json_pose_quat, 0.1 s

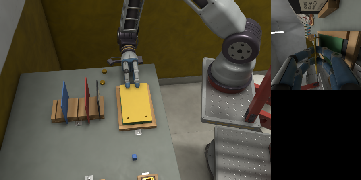R 659 148 924, -29 93 -21, 4 -21 -98, 0, tips 19 -7 145, 18 5 146, -18 6 146, -18 -6 146. Base. Camera 518 815 1660, 13 -66 -74, -98 -19 0
{"arm": {"position": [0.659, 0.148, 0.924], "rotation": [0.620, -0.770, -0.108, 0.101], "gripper": 0.000, "thumb": [0.019, -0.007, 0.145], "index": [0.018, 0.005, 0.146], "middle": [-0.018, 0.006, 0.146], "ring": [-0.018, -0.006, 0.146]}, "base": [0.000, 0.000, 0.000]}

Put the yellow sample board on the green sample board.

{"arm": {"position": [0.660, 0.146, 0.925], "rotation": [0.617, -0.773, -0.113, 0.100], "gripper": 0.001, "thumb": [0.018, 0.020, 0.127], "index": [0.018, -0.030, 0.122], "middle": [-0.018, -0.033, 0.117], "ring": [-0.018, 0.032, 0.116]}}
